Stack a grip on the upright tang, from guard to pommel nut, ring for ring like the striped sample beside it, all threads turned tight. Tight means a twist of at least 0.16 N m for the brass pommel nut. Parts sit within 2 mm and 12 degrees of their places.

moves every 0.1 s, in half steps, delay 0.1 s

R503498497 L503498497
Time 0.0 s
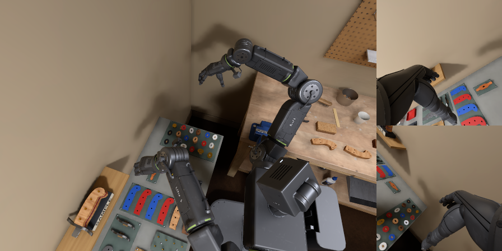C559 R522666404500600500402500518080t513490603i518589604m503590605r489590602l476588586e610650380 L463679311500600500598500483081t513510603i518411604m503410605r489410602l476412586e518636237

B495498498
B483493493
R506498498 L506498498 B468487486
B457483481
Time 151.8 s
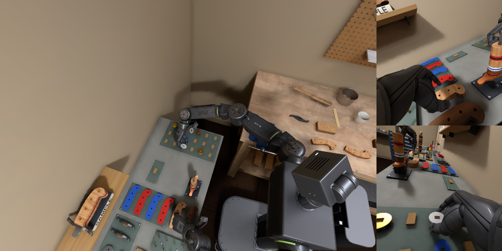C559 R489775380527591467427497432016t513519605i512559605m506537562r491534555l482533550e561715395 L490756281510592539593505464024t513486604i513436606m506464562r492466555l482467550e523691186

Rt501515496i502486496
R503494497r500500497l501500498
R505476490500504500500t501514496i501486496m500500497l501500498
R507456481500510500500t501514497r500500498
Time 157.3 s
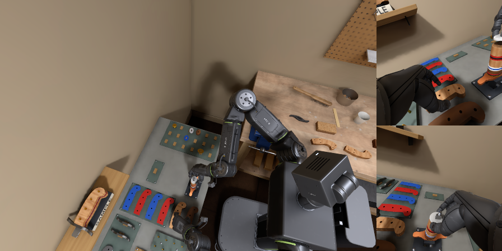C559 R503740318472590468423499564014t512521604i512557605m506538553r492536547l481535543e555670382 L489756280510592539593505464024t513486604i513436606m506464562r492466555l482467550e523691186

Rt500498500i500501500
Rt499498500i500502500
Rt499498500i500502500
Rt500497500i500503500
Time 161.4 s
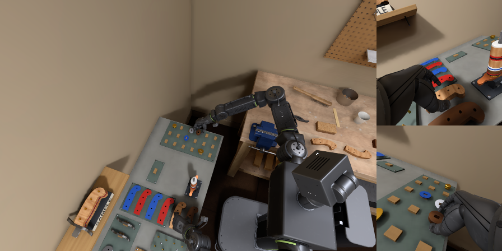C559 R512774403482591462406496534016t512519604i512560605m506536562r492534556l482533549e609703413 L490756281510592539593505464024t513486604i513436606m506464562r492466555l482467550e523691186

Rt500504500i500495500
Rt500504499i501495499r500500499
Rt501510497i502490497m500500498r500500497l500500499
Rt502515496i503485495m500500497l500500498
Rt501515496i502486496
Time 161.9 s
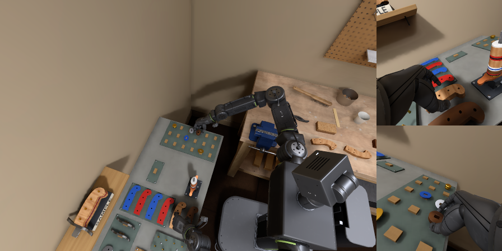C559 R511774403483591462406496534014t513520604i513557605m506536561r492534555l482533549e608703413 L490756281510592539593505464024t513486604i513436606m506464562r492466555l482467550e523691186

Rt501515496i502486496m500500497r500500498l500500498
Rm500500497r500500498l500500498
Rr500500498
Rm500500497r500500498l500500498
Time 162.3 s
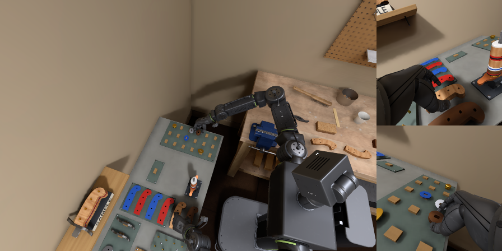C559 R511774403483591462406496534013t513521604i513557605m506536557r492534552l482533546e608703413 L490756281510592539593505464024t513486604i513436606m506464562r492466555l482467550e523691186

R501496498
Rt502515496m500500498r500500498l500501498
hold
R501498498m500501498r500501498l500501498
hold
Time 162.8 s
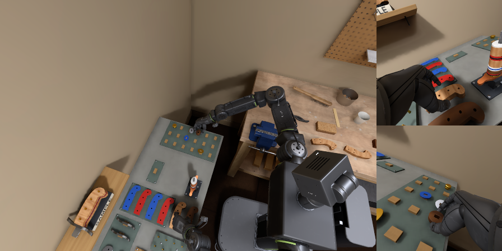C559 R511774403483591462406496534013t513521604i513557605m506536554r492534549l482534544e609703413 L490756281510592539593505464024t513486604i513436606m506464562r492466555l482467550e523691186

hold
R501480483
R498460467r499501499l500501500
R496438439500500500500
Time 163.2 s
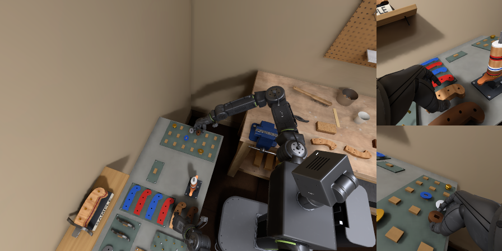C559 R511773402483591462406496534014t513521604i513557605m506537553r492535548l482535543e609703413 L490756281510592539593505464024t513486604i513436606m506464562r492466555l482467550e523691186

R494424416
R492418398
R489416386
R490418382499500498500
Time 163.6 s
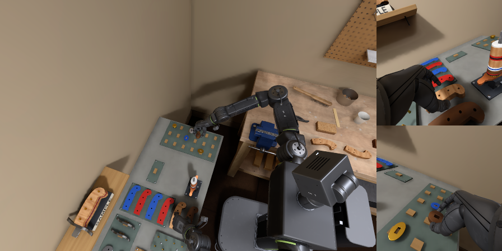C559 R510762390483591462406497534014t513521604i513557605m506537553r491536547l482536543e611702413 L490756281510592539593505464024t513486604i513436606m506464562r492466555l482467550e523691186

R489420378
R489422378
R488424376e441468497
R490426376
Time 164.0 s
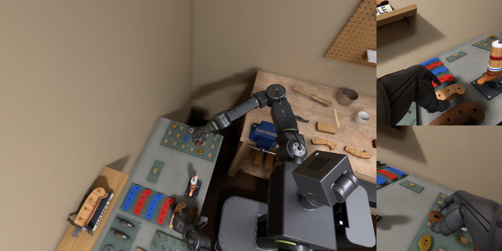C559 R508750372484591462406498534014t513521604i513557605m506537553r491536547l482536543e606699413 L490756281510592539593505464024t513486604i513436606m506464562r492466555l482467550e523691186

R490428376
R489430374
R489434372499500498500
R488436370
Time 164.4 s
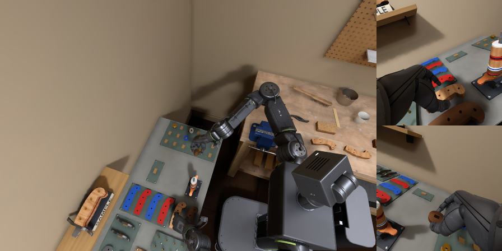C559 R506739353484591462406498534014t513521604i513557605m506537553r491536547l482536543e595694412 L490756281510592539593505464024t513486604i513436606m506464562r492466555l482467550e523692186

R489442367e389446456
R489448367
R490458369
R493476385
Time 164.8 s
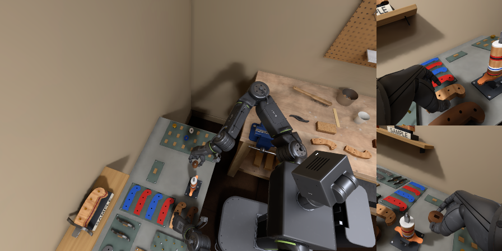C559 R504731333484591462406498535014t513521604i513557605m506537553r491536547l482536543e578686406 L489756281510592539593505464024t513486604i513436606m506464562r492466555l482467550e523691186

R495494407
R497502440
hold
hold
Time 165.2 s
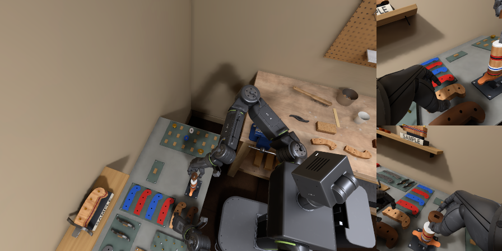C559 R503729319484591462406499535014t513521604i513557605m506537553r491536547l482536543e565682397 L489756280510592539593505464024t513486604i513436606m506464562r492466555l482467550e523691186

R503500497
hold
hold
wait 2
Rt503515496i501486496
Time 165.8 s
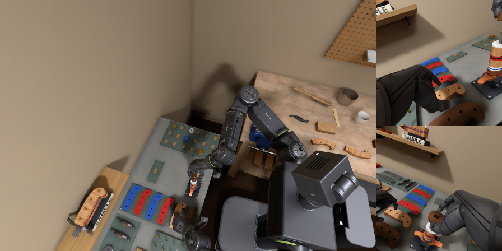C559 R503729318484591461406498534014t513521604i513557605m506537553r491536547l482536543e564682396 L490756280510592539593505464024t513486604i513436606m506464562r492466555l482467550e523691186

R503500503
hold
hold
hold
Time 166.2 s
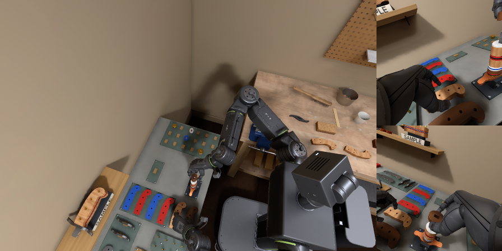C559 R503729319484591461406498534014t515521604i512557605m506537553r491536547l482536543e564682396 L490756280510592539593505464024t513486604i513436606m506464562r492466555l482467550e523691186

R502498499
Rt499515496
hold
R502500499502498499500
R502502501504492501500
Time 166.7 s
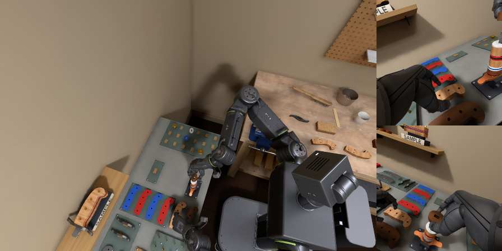C559 R503729319484591461406498534014t514521604i512557605m506537553r491536547l482536543e564682396 L490756280510592539593505464024t513486604i513436606m506464562r492466555l482467550e523691186

R502506501505488503500
R502512501e502500501
R502518501502494501500e501502502
R502522501
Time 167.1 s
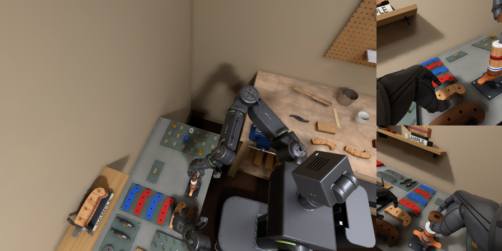C559 R503730319485592463405497530014t513521604i512557605m506537553r491536547l482536543e564683397 L490756280510592539593505464024t513486604i513436606m506464562r492466555l482467550e523691186

R502526499
R502532499
R504534499
R504532501
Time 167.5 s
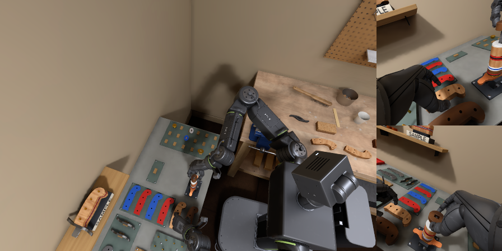C559 R503734319486592463404497529014t513521604i512557605m506537553r491536547l482536543e564684397 L489756280510592539593505464024t513486604i513436606m506464562r492466555l482467550e523691186

R504526501t500507499i501493499
R504522499t500499500i500499500
R502516499i500501500
Rt500498500i500501500
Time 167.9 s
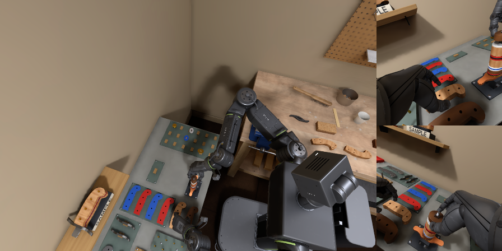C559 R503739319486592463404497529014t513520604i512558605m506537553r491536547l482536543e563687397 L489756280510592539593505464024t513486604i513436606m506464562r492466555l482467550e523691186

Rt500498500i500501500
Rt500497500i500502500
Rt500496500i500504500
Rt500497500m500500501r500500501l500499501
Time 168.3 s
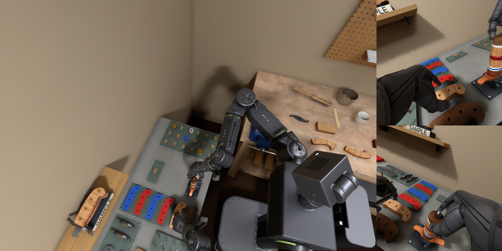C559 R503740319486592463404497529018t513518604i512560606m506537553r491536547l482536543e562687397 L490756280510592539593505464024t513486604i513436606m506464562r492466555l482467550e523691186

Rm500499505r500498503l500500502
Rm500500506r500499505l500499503
R504500513t499499500r500499503l501498505
R505502536m499500505r500500502l501499503
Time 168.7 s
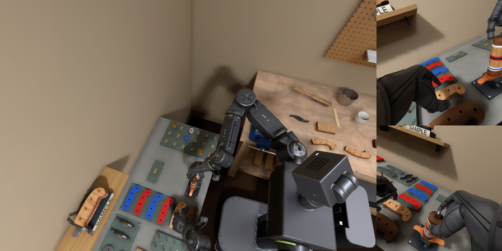C559 R503740319486592463404497529022t513515604i512563606m506537557r491534550l481535545e562687397 L490756280510592539593505464024t513486604i513436606m506464562r492466555l482467550e523691186

R504510570i501501500r500500502l500500502
R501522602l500500501e583518554
R497534624498498501500m500500502r500500502l500500501e596528555
R495542635r500500502e601528551
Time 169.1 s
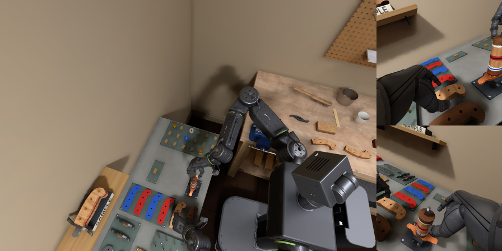C559 R503741327486592463404497529023t513515604i513564606m505537561r491534553l482534548e569689402 L489756280510592539593505464024t513486604i513436606m506464562r492466555l482467550e523691186

R491548638498496501500l500500501
R489552639
R488552639r500500501
R487554638499498502500
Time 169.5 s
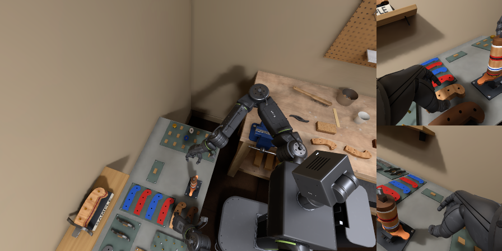C559 R502748347487591462404497527023t512515604i513564606m505537563r491534555l482534549e584694409 L490756281510592539593505464024t513486604i513436606m506464562r492466555l482467550e523691186

R487554638
R485554638499496502500l501499500e533510507
R485556638e518504503
R484556636
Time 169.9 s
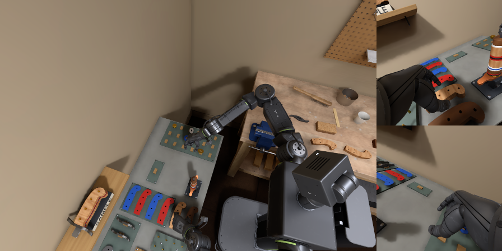C559 R499757368487591460403497526023t512515604i513564606m505537563r491534555l482533549e593697412 L490756281510592539593505464024t513486604i513436606m506464562r492466555l482467550e523691186

R485550625501498502500l500500501
R488542608
R493530579
hold
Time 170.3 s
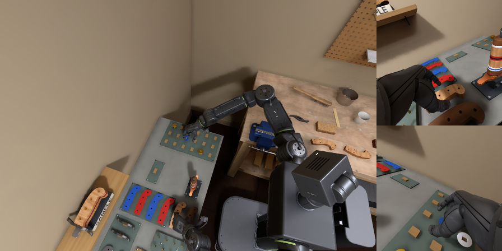C559 R496765388487590459403497524023t512515604i513564606m505537563r491534555l482533550e594699412 L490756281510592539593505464024t513486604i513436606m506464562r492466555l482467550e523691186

R498506521
hold
hold
hold
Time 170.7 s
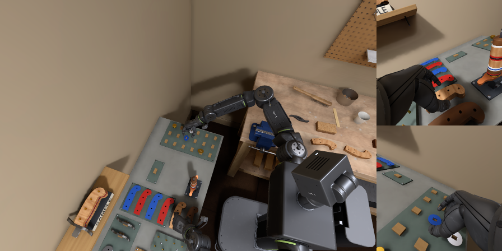C559 R496768394487591460403497524023t512515604i513564606m505537563r491534555l482533550e593700412 L490756281510592539593505464024t513486604i513436606m506464562r492466555l482467550e523691186

hold
R495512497
R487524498
R485536498
R485540500
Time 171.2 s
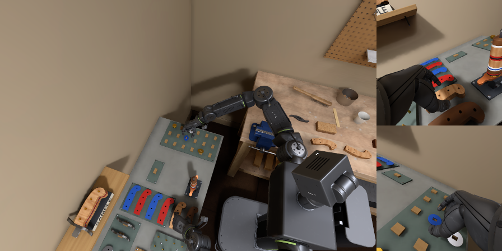C559 R495769394487591460403497524023t512515604i513564606m505537563r491534555l482533550e592701411 L490756281510592539593505464024t513486604i513436606m506464562r492466555l482467550e523691186

R492534500
R498524499t500502500i500497500
R499512498t500505500i500495500
Ri500495500
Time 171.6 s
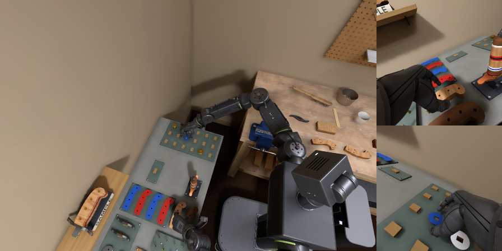C559 R493775394487591460403497524023t512515604i513564606m505537563r491534555l482533550e589703411 L489756281510592539593505464024t513486604i513436606m506464562r492466555l482467550e523691186

R501500496t500504500i500495500
Rt500504500i500494500
Ri500494500
Rt500502500i500497499
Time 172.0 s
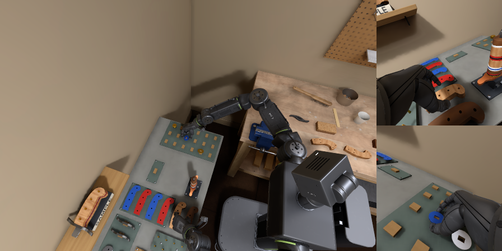C559 R493775394487591460403497524016t513519604i513559606m505537563r491534555l482533550e588704410 L490756281510592539593505464024t513486604i513436606m506464562r492466555l482467550e523691186

Rt501507498i501492497m500500498r500500499l500500499
Rt501514497i501487496m500500497r500500497l501500498
Rt501515496i501486496
Rt501515496i502486496m500500497l501500498
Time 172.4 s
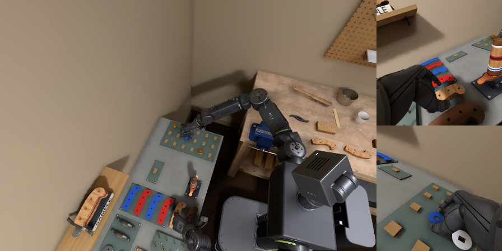C559 R493775394487591460403497524014t513520604i513556605m505537561r491534555l482533550e588704410 L490756281510592539593505464024t513486604i513436606m506464562r492466555l482467550e523691186

Rt501515496m500500497r500500498l501500498
Rr500500498
Rm500500497r500500498l500500498
R503498497
